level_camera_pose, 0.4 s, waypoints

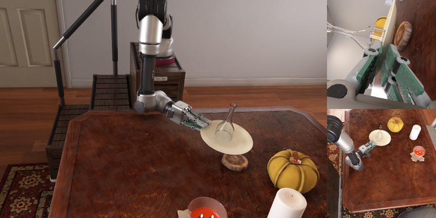R 201 613 910, 78 5 -62, -4 100 3, 10. Camera 695, 3 52 86, 100 -7 0
R550653477578505438496600503010

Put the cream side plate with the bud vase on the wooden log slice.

R558657466575507434495600505000
